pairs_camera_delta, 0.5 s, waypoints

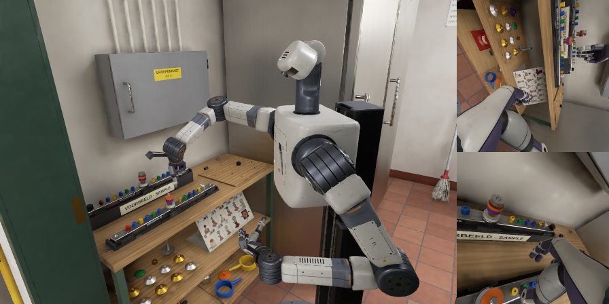R -241 134 1242, 4 94 34, -21 -33 92, 58, tips 15 12 124, 24 84 125, 6 85 125, -10 40 66, -22 39 60. L 89 276 1014, 22 -57 79, 63 -53 -56, 96, tips 15 12 123, 21 -106 124, 4 -106 125, -13 -107 122, -28 -104 102. Base. Camera 662, -4 -94 -34

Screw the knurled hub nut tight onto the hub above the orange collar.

R: position x=+59 y=-59 z=+185 rotation rx=-0.3 ry=-5.8 rz=-2.4 grip=-9 thumb thumb_x=+0 thumb_y=+2 thumb_z=+0 index index_x=+0 index_y=-6 index_z=+0 middle middle_x=+0 middle_y=-5 middle_z=+0 ring ring_x=+0 ring_y=+0 ring_z=+0 little little_x=+1 little_y=+0 little_z=+0 | L: position x=+0 y=+0 z=+0 | base forward=+0 left=+0 turn_left=+0.0
